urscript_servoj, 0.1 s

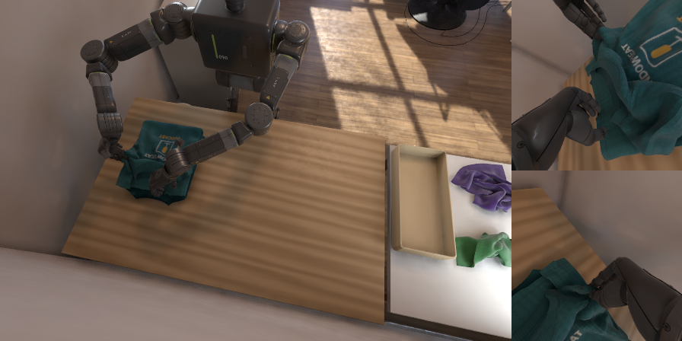R joints 78 54 -80 91 -121 97 -73, 512 -366 127, -7 20 -98, 30 -93 -21, 0, tips 15 40 125, 23 53 126, 2 49 126, -12 47 121, -28 49 109. L joints 78 -7 -83 44 83 -52 -31, 577 -151 94, 14 8 -99, -25 97 4, 30, tips 15 -24 125, 21 -70 125, 4 -69 126, -13 -70 122, -27 -72 110. Torso joints 312. Base. Camera 840 287 1070, -39 -11 -92, -24 97 -1
servoj([1.3687, 0.9393, -1.3991, 1.5928, -2.1188, 1.6955, -1.2690]) # right
rq_move(255) # right
set_thumb([0.015, 0.040, 0.125]) # right
set_index([0.023, 0.053, 0.126]) # right
set_middle([0.002, 0.049, 0.126]) # right
set_ring([-0.012, 0.047, 0.121]) # right
set_little([-0.028, 0.049, 0.109]) # right
servoj([1.3599, -0.1229, -1.4412, 0.7733, 1.4568, -0.9044, -0.5479]) # left
rq_move(175) # left
set_thumb([0.015, -0.024, 0.125]) # left
set_index([0.021, -0.070, 0.125]) # left
set_middle([0.004, -0.069, 0.126]) # left
set_ring([-0.013, -0.070, 0.122]) # left
set_little([-0.027, -0.072, 0.110]) # left
set_torso([0.312])
set_base([0.000, 0.000, 0.0000])

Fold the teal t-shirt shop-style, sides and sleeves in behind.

set_thumb([0.020, 0.077, 0.104]) # right
set_index([0.019, 0.028, 0.115]) # right
set_middle([0.005, 0.039, 0.120]) # right
servoj([1.3561, -0.1697, -1.4207, 0.6832, 1.4892, -0.9253, -0.6230]) # left
set_base([0.000, 0.000, -0.0003])
